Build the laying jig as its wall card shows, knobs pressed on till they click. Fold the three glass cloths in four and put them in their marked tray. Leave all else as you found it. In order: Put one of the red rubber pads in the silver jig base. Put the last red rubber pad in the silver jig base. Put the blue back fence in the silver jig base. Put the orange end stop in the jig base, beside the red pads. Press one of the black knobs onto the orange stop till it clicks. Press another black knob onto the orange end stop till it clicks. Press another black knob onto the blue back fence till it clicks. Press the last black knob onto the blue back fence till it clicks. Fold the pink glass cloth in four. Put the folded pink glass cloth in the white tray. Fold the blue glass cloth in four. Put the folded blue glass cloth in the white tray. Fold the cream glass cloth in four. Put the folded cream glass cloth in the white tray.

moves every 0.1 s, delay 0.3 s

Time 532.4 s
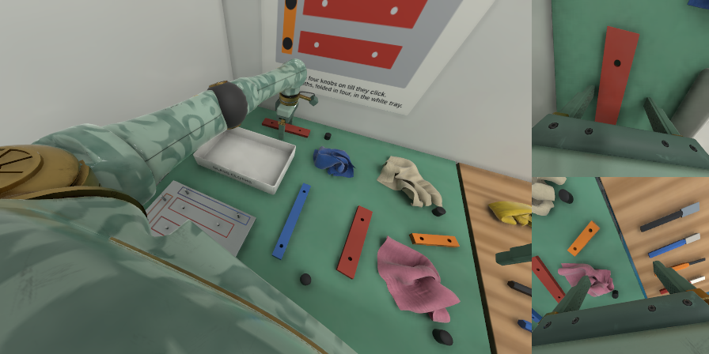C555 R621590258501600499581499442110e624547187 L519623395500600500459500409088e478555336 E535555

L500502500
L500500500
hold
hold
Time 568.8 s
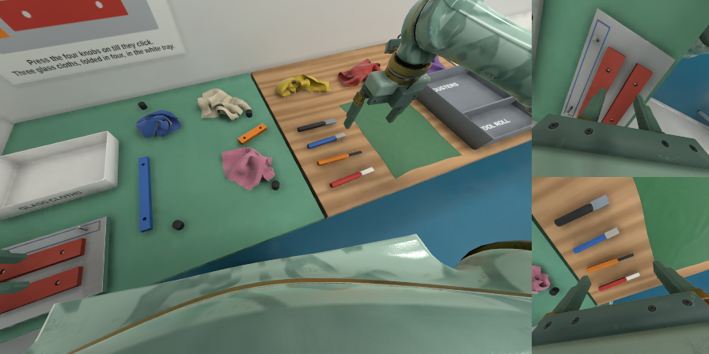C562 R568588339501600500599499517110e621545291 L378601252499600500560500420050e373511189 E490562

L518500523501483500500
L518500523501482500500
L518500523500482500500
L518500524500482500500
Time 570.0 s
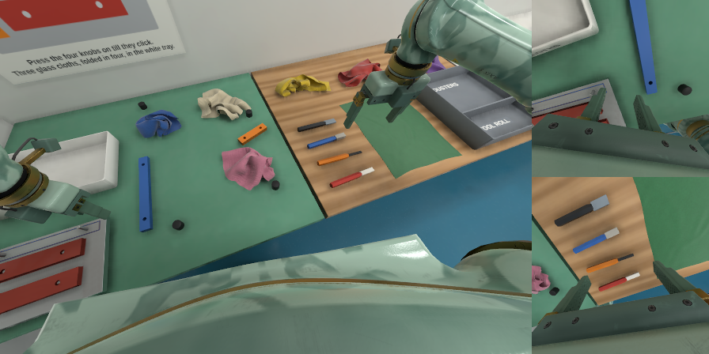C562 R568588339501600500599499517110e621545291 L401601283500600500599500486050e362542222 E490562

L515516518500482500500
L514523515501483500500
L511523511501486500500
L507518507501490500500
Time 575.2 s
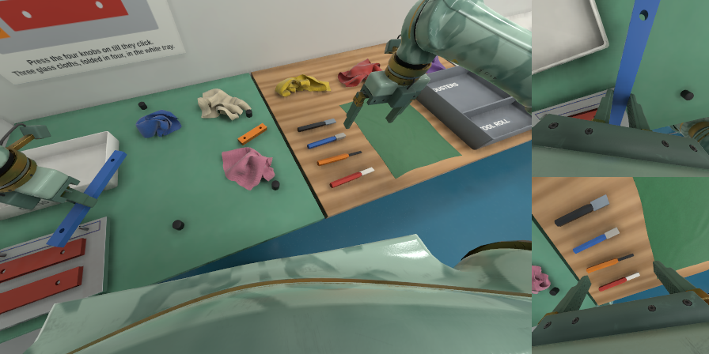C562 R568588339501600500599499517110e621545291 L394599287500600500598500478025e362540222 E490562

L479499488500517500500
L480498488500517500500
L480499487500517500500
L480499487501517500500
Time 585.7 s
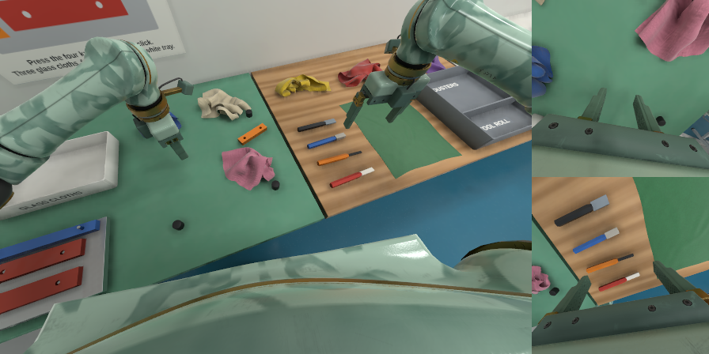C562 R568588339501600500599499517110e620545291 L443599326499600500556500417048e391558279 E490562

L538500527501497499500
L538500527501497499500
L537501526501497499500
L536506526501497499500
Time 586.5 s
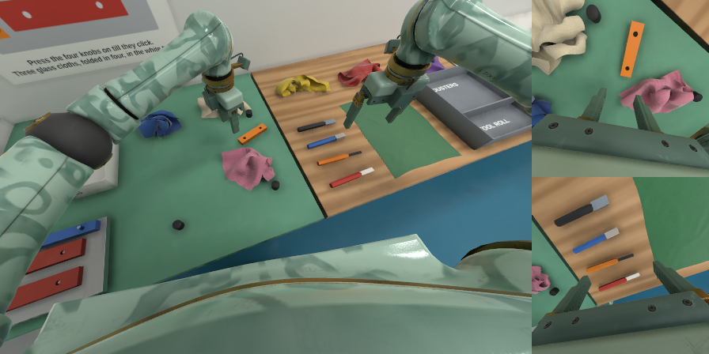C562 R568588339501600500599499517110e620545291 L475600349499600500564500423048e426556297 E490562

L513521510501499499500
L507512505
hold
hold
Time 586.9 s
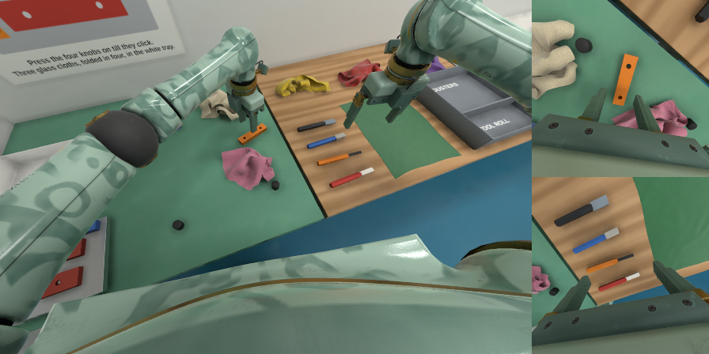C562 R568588339501600500599499517110e620545291 L485610356499600499566500425048e444556298 E490562

L499500500
hold
L500502500
L501505500
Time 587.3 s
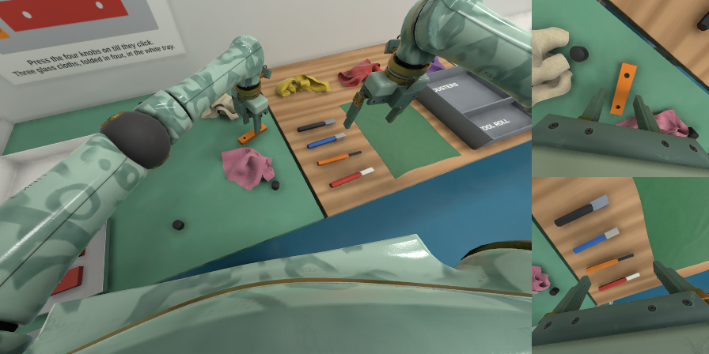C562 R568588339501600500599499517110e620545291 L488613358500600500566500425048e448557297 E490562

L503509500
L504511500501501500500
L503512500
L501511500
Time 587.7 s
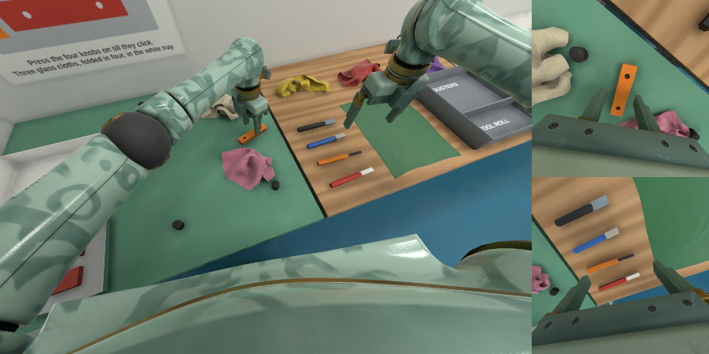C562 R568588339501600500599499517110e620545291 L488614358500600500566500425048e448557297 E490562

L501510500
L501507500
hold
hold
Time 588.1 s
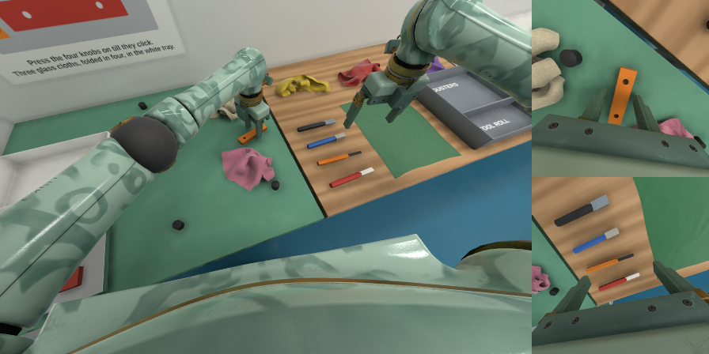C562 R568588339501600500599499517110e620545291 L489619358500600501565501424048e451558296 E490562

L500500500
hold
hold
L500499499500500500492
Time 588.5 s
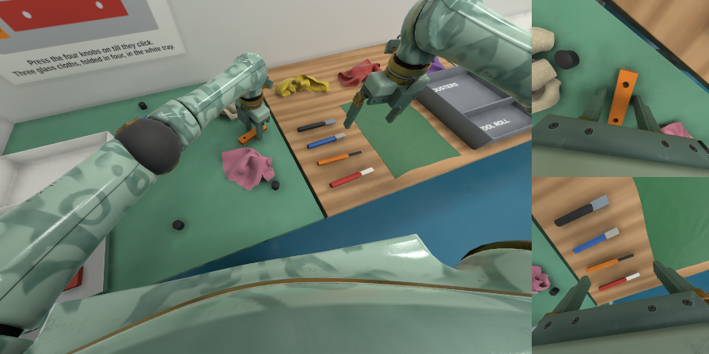C562 R568588339501600500599499517110e620545291 L489621358500600501565501424048e452559296 E490562

hold
L499499499500500499492
hold
L500500500500500500492
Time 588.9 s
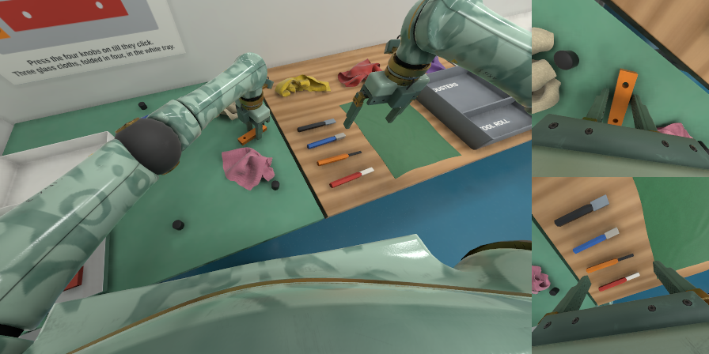C562 R568588339501600500599499517110e620545291 L489621358500600501565501424040e452559296 E490562

hold
L500500500500500500492
hold
hold
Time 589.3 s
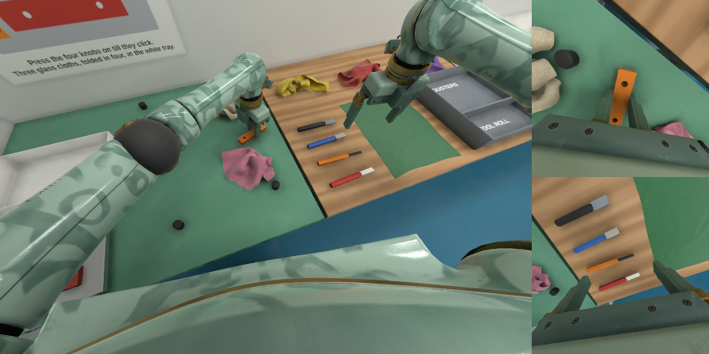C562 R568588339501600500599499517110e621545291 L489621358500600501565500424026e451559296 E490562

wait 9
L499490498
L497479497
L495467495
L493459492
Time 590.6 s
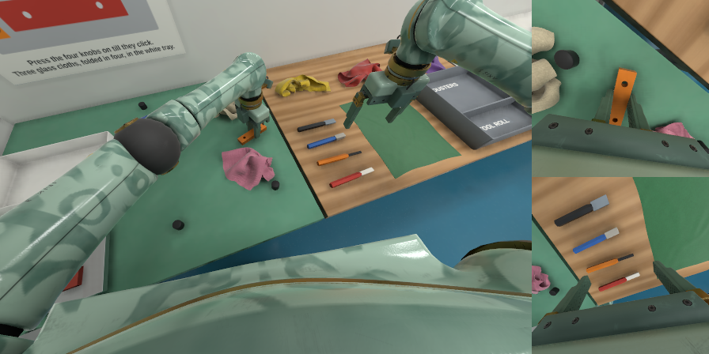C562 R568588339501600500599499517110e620545291 L489621358500600500565500424025e451559296 E490562

L489459489
L484465486499499501500
L479476481499496500500
L474484476499492500500
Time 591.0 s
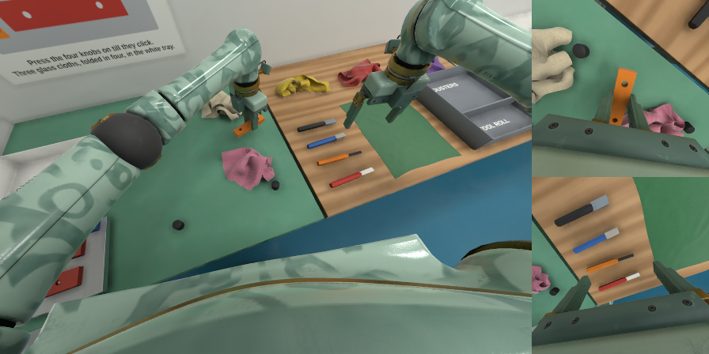C562 R568588339501600500599499517110e620545291 L487607356501600501565501424025e444557297 E490562

L469492471499491500500
L466497468499490500500
L464500467498490500500
L464500467498490500500
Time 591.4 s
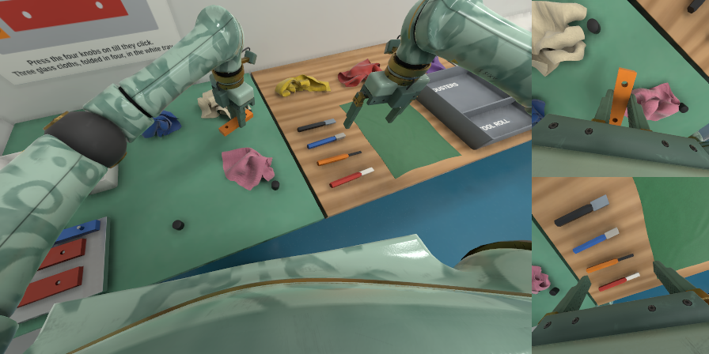C562 R568588339501600500599499517110e620545291 L478598348501600502571501430025e429556297 E490562

L464500467498491501500
L464500466499490501500
L464500467499490500500e460499475
L464500467499490500500e463500472
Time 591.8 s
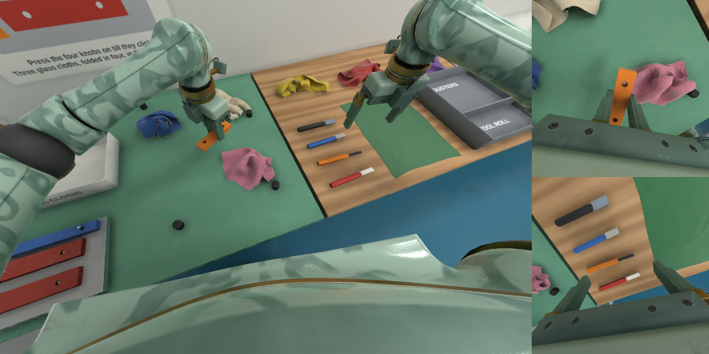C562 R568588339501600500599499517110e621545291 L463597334501600502580501440025e409556291 E490562

L464501467499490500500
L465500467499490500500
L465500467498491500500
L465500467499491500500
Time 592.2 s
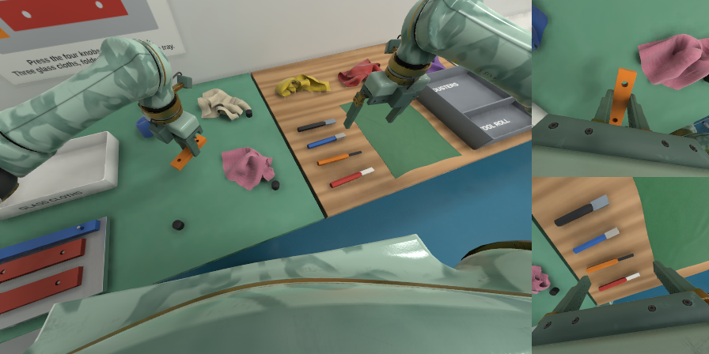C562 R568588339501600500599499517110e621545291 L448598321500600502588501452025e392556280 E490562

L464500467499490500500
L464500467499490500500
L464500468499490500500
L464500468499490501500
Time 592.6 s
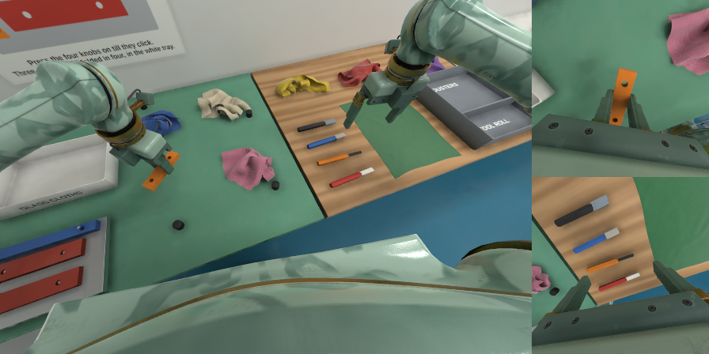C562 R568588339501600500599499517110e620545291 L433598307500600501593500464025e377553266 E490562

L465500467499490501500
L465500467500490500500
L465500467500490500500
L465500468499491500500
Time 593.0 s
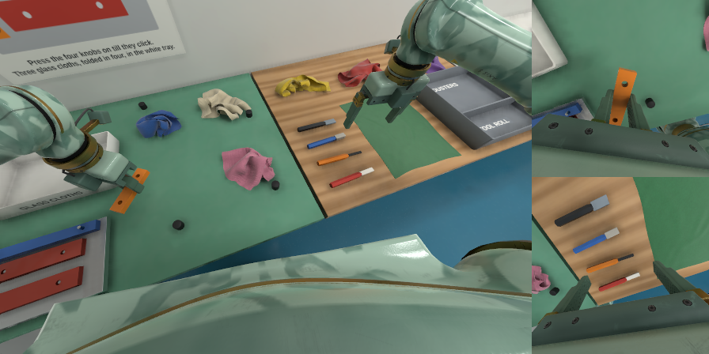C562 R568588339501600500599499517110e621545291 L418598294500600501598500478025e367549247 E490562

L465500468499491500500
L465500468500490500500
L465500468500490500500
L465499468500491500500
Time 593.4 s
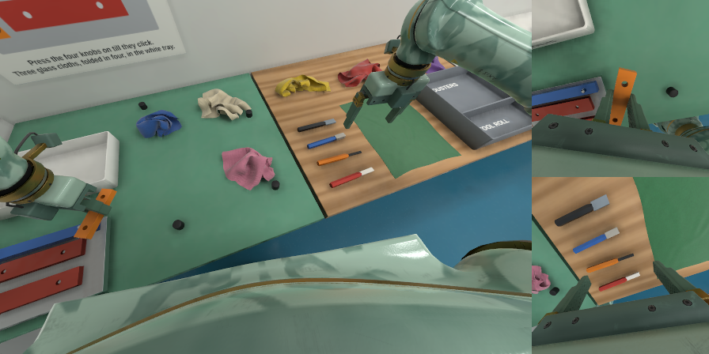C562 R568588339501600500599499517110e621545291 L404598281500600500600500492025e362540224 E490562

L465500469500491500500
L464501469500490500500
L464502470500490500500
L463503472500491500500e516486473
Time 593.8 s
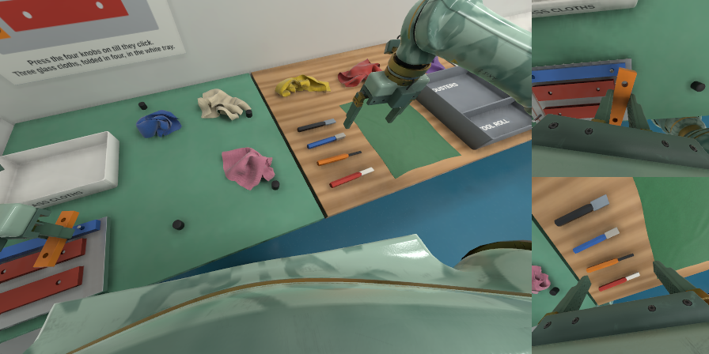C562 R568588339501600500599499517110e621545291 L389598267500600501600500505025e365526203 E490562

L462506474499491500500e512494479
L461508476499491501500e509497485
L460508477500492501500e508498487
L461508479500492501500
